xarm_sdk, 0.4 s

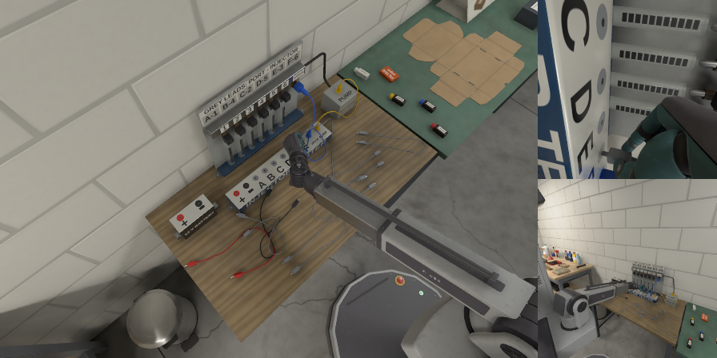R 843 59 856, 31 -79 -54, 95 29 12, 0, tips 16 44 122, 15 67 123, 7 33 71, -8 29 64, -17 31 56. Base. Camera 305 491 1949, 38 -20 -90, -50 -87 -2
arm.set_servo_cartesian([843.4, 59.2, 855.6, 167.4, 56.7, 96.2])
arm.set_gripper_position(0)
arm.move_thumb(15.6, 43.7, 121.8)
arm.move_index(15.1, 66.8, 122.7)
arm.move_middle(6.6, 33.3, 70.9)
arm.move_ring(-8.0, 28.9, 63.9)
arm.move_little(-17.2, 31.5, 56.2)
base.move(0.0, 0.0, 0.0)

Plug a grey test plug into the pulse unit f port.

arm.set_servo_cartesian([843.5, 58.2, 860.6, 167.8, 56.6, 96.5])
arm.set_gripper_position(1)
arm.move_thumb(19.3, 65.2, 111.1)
arm.move_index(18.5, 45.2, 116.8)
arm.move_middle(6.7, 32.8, 69.5)
arm.move_ring(-8.7, 29.2, 62.5)
arm.move_little(-16.6, 31.5, 56.8)
